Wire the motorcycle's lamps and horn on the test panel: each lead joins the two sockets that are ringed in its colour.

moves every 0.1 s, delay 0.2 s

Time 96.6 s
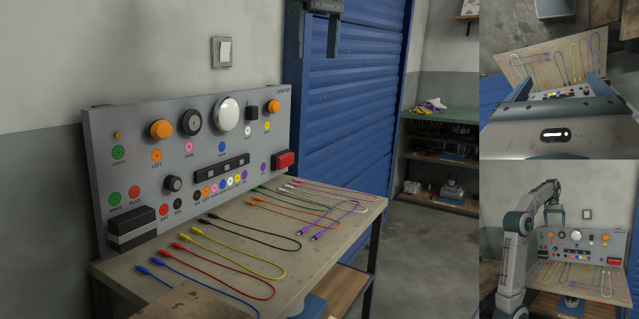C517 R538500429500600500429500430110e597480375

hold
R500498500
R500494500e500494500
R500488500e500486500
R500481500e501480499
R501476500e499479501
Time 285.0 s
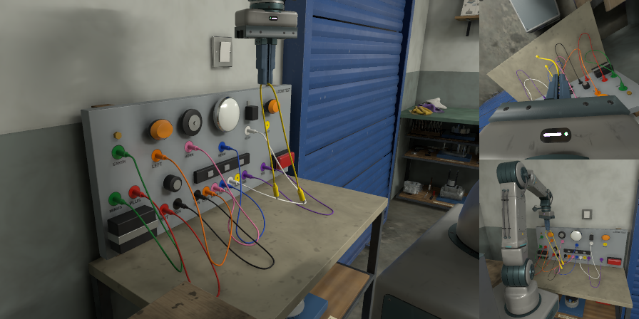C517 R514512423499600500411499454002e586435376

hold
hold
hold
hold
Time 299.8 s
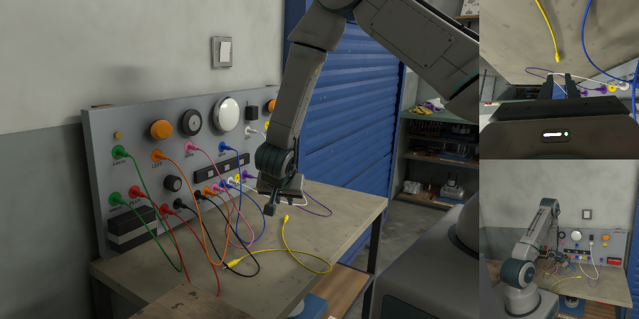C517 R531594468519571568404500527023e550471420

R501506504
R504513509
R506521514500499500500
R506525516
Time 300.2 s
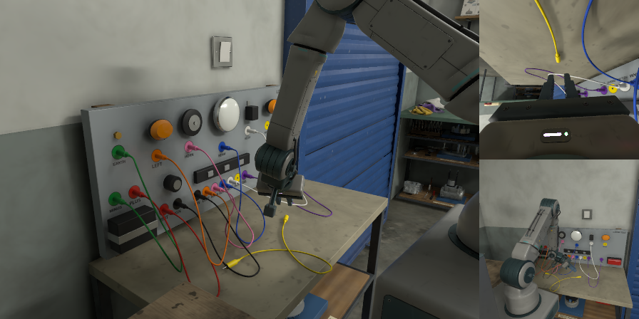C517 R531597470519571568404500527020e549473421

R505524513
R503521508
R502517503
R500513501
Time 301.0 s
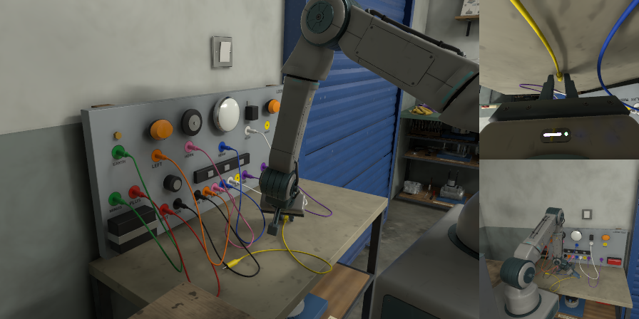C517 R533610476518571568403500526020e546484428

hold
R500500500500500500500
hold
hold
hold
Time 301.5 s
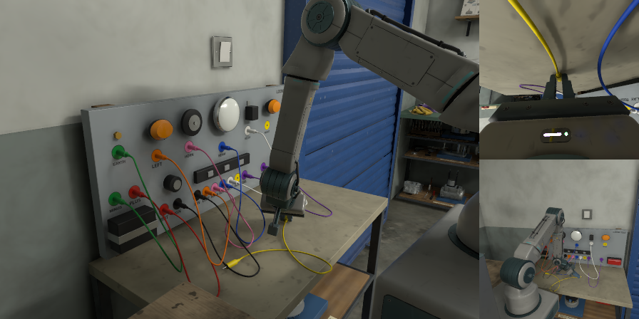C517 R533610476518571568403499526011e546484428

R504488497
R508475495
R514463496500498500500e521465490
R519458501500496500500
R523455508500493500500
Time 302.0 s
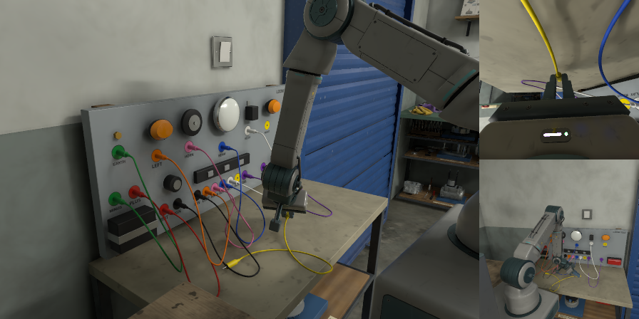C517 R535603474518571568403499526011e550476425

R526455514500490500500
R527456516500489500500
R528456517500489500500
R526456516500489500500
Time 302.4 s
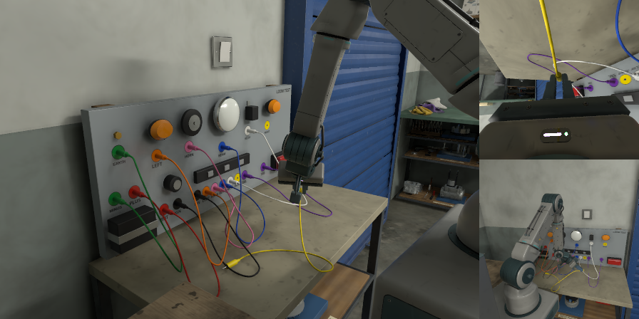C517 R545585478509571570401499514011e566459419

R525456516500489500500
R524457517500490500500
R522458519500491500500
R520459519500491500500
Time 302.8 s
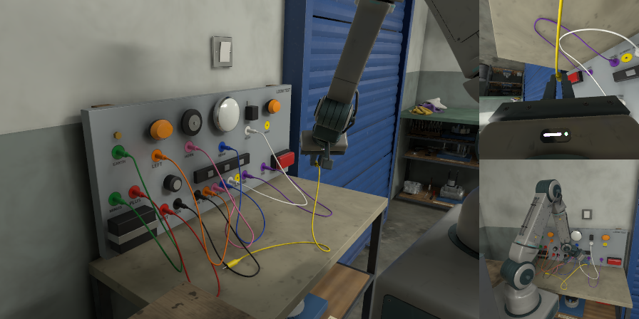C517 R556567485498571571400499498011e582446409

R518460519500492500500
R516460520501492500500
R515461520501493500500
R515461520500493500500
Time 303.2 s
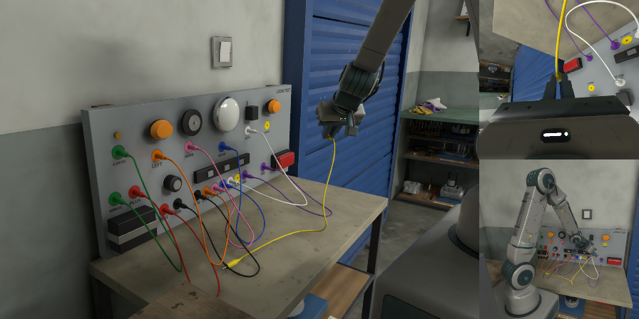C517 R564549493489571570401499486011e592440399

R515461520500493500500
R515462520500492500500
R515462520500493500500
R515461520500493501500
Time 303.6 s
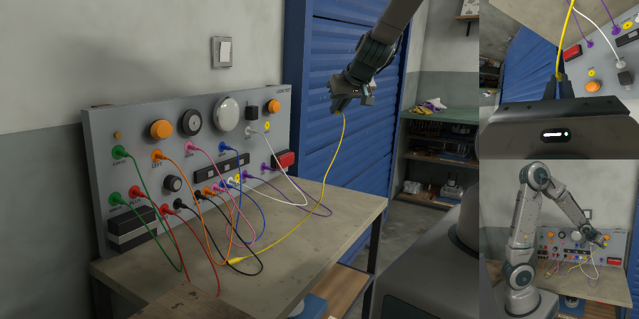C517 R570533501482570569403500475011e599437394

R514462519500493501500
R513467517500493500500
R510473514500494500500
R505484509
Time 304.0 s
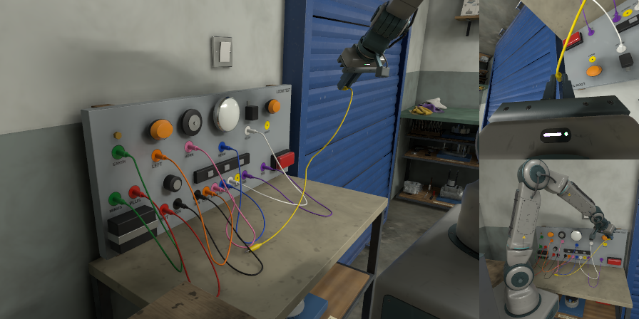C517 R577516510474571566407499464011e603437393

hold
hold
hold
hold
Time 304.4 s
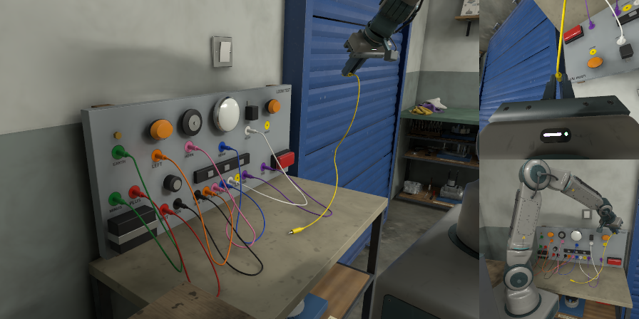C517 R579512513472571565408499462011e604437394

hold
hold
hold
hold
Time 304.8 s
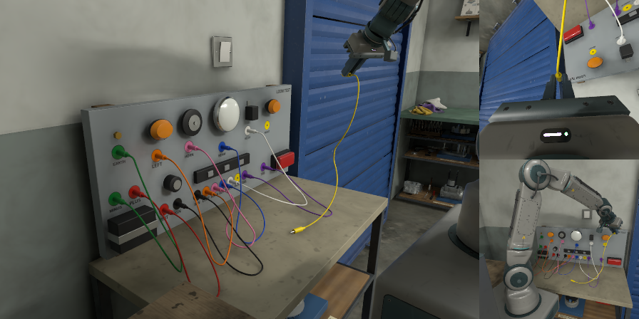C517 R578512513472571565408499462011e604437394

hold
R493510502500496500500
R485522503500492500500
R477534506500488500500
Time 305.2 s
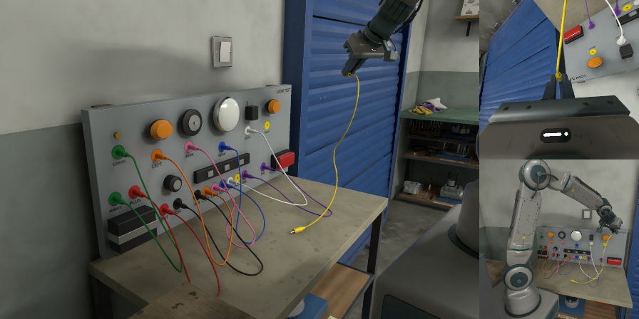C517 R577513513471570565408499460011e604437395

R472541507500485500500
R469544507500483500500e512517540
R469545508501483500500e514521542
R468545507501483500500
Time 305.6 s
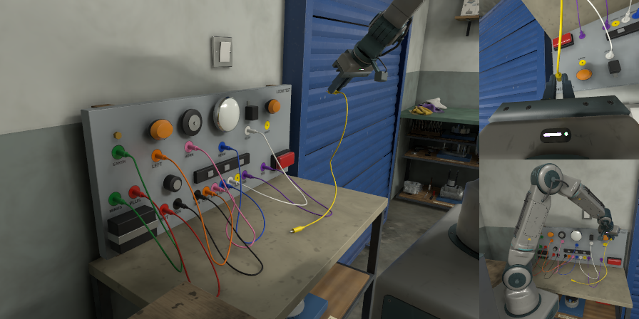C517 R566529515459571558418500442011e608443408

R469545507500483501500
R470540510500486501500
R470536512500489500500
R471530514500493500500
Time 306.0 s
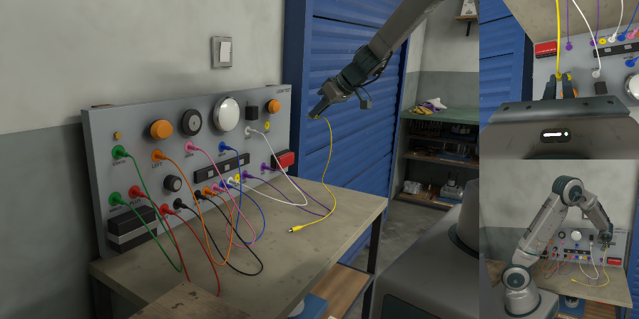C517 R553547519446570547434499425011e613454426

R474525516500496500500
R477521518
R477518518
R478517516
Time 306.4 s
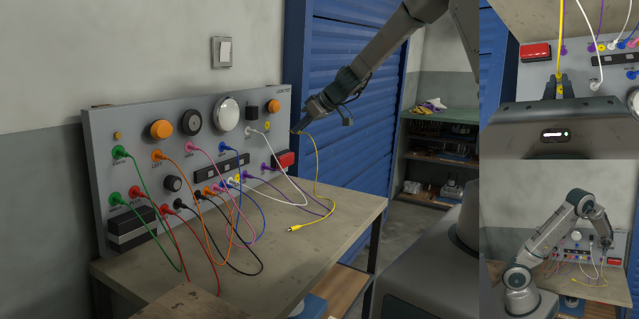C517 R542559525443570543440499420011e608465438

R481515514
R490509509
R496502503
R500499500501500500500
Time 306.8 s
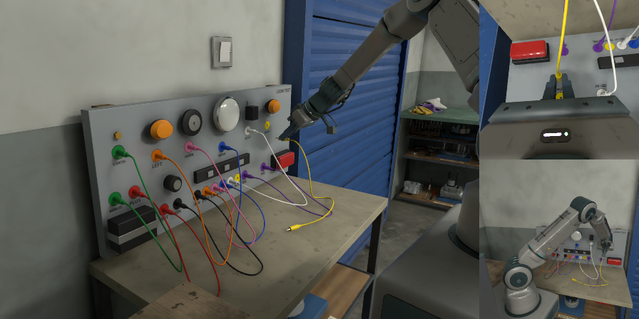C517 R534565531443570543439499421011e602472443

hold
hold
R497488503
R494477506
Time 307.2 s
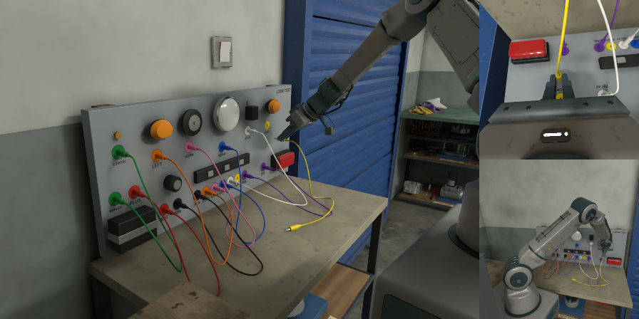C517 R534565531443570543439500420011e603472444

R490473508
R488479509
R489488509
R491496508
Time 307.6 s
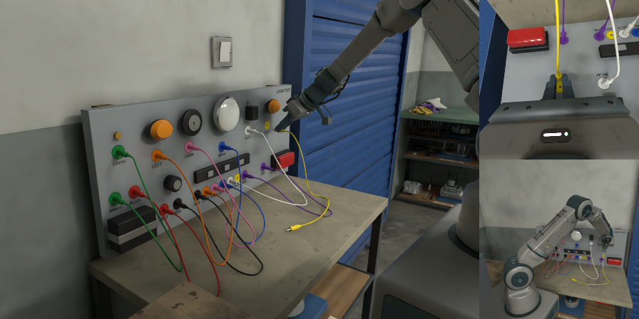C517 R531555534443570543439500420011e596469441

R492500507
R493500506
R495499503
R496500503
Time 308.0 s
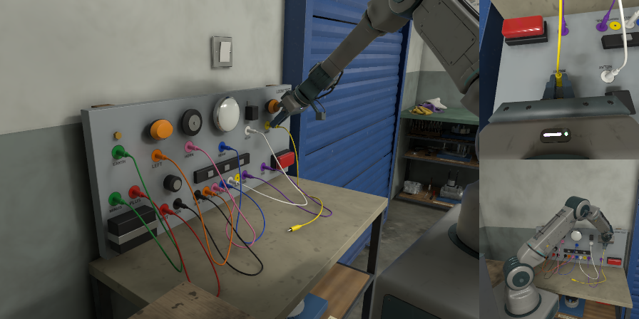C517 R528554536443570543439500420011e592470441

R497500502501500500500
R497500502
hold
hold
